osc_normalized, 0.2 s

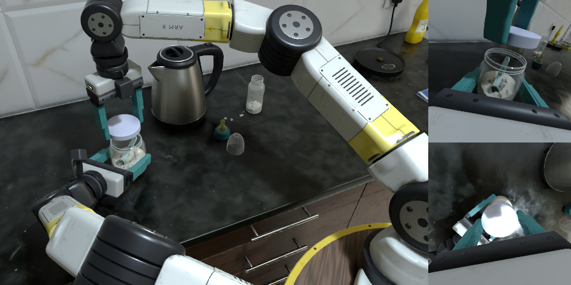R 732 -214 140, 0 0 -100, -41 -91 0, 80. L 729 -218 41, 0 -96 -27, -100 0 0, 85. Camera 309 355 712, 24 -70 -67, -93 -35 3

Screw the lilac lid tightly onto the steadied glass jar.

[0.000, 0.000, 0.000, 0.000, 0.000, 0.000, -0.27, 0.000, 0.000, 0.000, 0.000, 0.000, 0.000, -0.37]
